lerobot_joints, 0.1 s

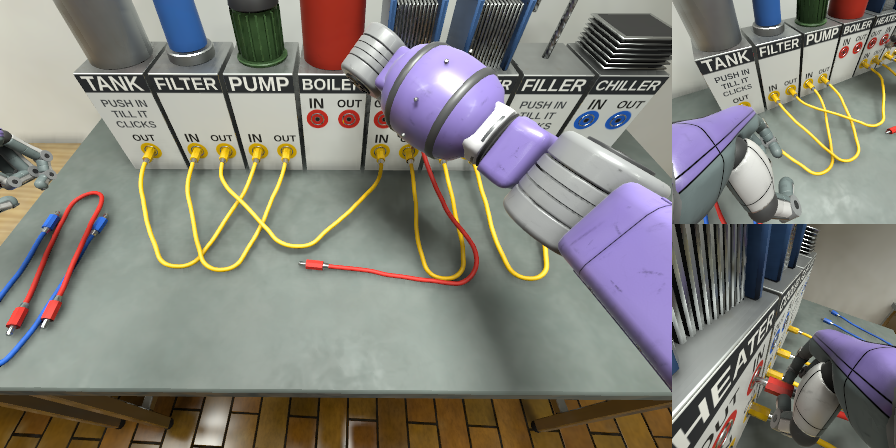R joints 89 11 -64 59 20 -107 130, 654 -158 121, 32 -1 -95, -1 -100 0, 3, tips 17 33 106, 19 59 109, 6 45 62, -10 44 55. L joints 32 72 5 93 98 -82 5, 425 398 191, -26 -41 -87, -96 18 21, 16, tips 17 -25 106, 17 -69 108, 6 -43 74, -10 -40 66. Torso joints 470. Base. Head 0 52. Camera 143 0 502, 62 0 -79, 0 -100 0
{"right_j1.pos": 89.4, "right_j2.pos": 10.5, "right_j3.pos": -64.2, "right_j4.pos": 58.5, "right_j5.pos": 19.9, "right_j6.pos": -106.8, "right_j7.pos": 130.1, "right_grip.pos": 3, "right_thumb_x.pos": 17.3, "right_thumb_y.pos": 33.4, "right_thumb_z.pos": 106.1, "right_index_x.pos": 18.8, "right_index_y.pos": 58.6, "right_index_z.pos": 108.6, "right_middle_x.pos": 6.5, "right_middle_y.pos": 45.0, "right_middle_z.pos": 61.6, "right_ring_x.pos": -10.4, "right_ring_y.pos": 43.9, "right_ring_z.pos": 55.2, "left_j1.pos": 32.4, "left_j2.pos": 72.2, "left_j3.pos": 4.5, "left_j4.pos": 93.1, "left_j5.pos": 98.4, "left_j6.pos": -82.4, "left_j7.pos": 4.7, "left_grip.pos": 17, "left_thumb_x.pos": 16.9, "left_thumb_y.pos": -25.1, "left_thumb_z.pos": 106.0, "left_index_x.pos": 17.1, "left_index_y.pos": -68.6, "left_index_z.pos": 107.5, "left_middle_x.pos": 6.1, "left_middle_y.pos": -43.5, "left_middle_z.pos": 74.2, "left_ring_x.pos": -10.0, "left_ring_y.pos": -40.4, "left_ring_z.pos": 66.2, "t1.pos": 470.2, "forward.pos": 0.0, "left.pos": 0.0, "turn_left.pos": 0.0, "pan.pos": 0.0, "tilt.pos": 51.9}

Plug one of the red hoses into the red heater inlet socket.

{"right_j1.pos": 90.0, "right_j2.pos": 9.5, "right_j3.pos": -64.2, "right_j4.pos": 56.1, "right_j5.pos": 19.7, "right_j6.pos": -105.6, "right_j7.pos": 129.5, "right_grip.pos": 0, "right_thumb_x.pos": 19.4, "right_thumb_y.pos": 46.4, "right_thumb_z.pos": 100.6, "right_index_x.pos": 21.2, "right_index_y.pos": 43.7, "right_index_z.pos": 100.4, "right_middle_x.pos": 6.4, "right_middle_y.pos": 45.0, "right_middle_z.pos": 61.7, "right_ring_x.pos": -10.4, "right_ring_y.pos": 43.9, "right_ring_z.pos": 55.3, "left_j1.pos": 32.5, "left_j2.pos": 72.2, "left_j3.pos": 4.4, "left_j4.pos": 93.0, "left_j5.pos": 98.4, "left_j6.pos": -82.4, "left_j7.pos": 4.7, "left_grip.pos": 17, "left_thumb_x.pos": 17.0, "left_thumb_y.pos": -24.9, "left_thumb_z.pos": 106.0, "left_index_x.pos": 17.0, "left_index_y.pos": -68.4, "left_index_z.pos": 107.5, "left_middle_x.pos": 6.1, "left_middle_y.pos": -43.4, "left_middle_z.pos": 74.2, "left_ring_x.pos": -10.0, "left_ring_y.pos": -40.4, "left_ring_z.pos": 66.3, "t1.pos": 470.2, "forward.pos": 0.1, "left.pos": -0.1, "turn_left.pos": 0.0, "pan.pos": 0.1, "tilt.pos": 51.9}
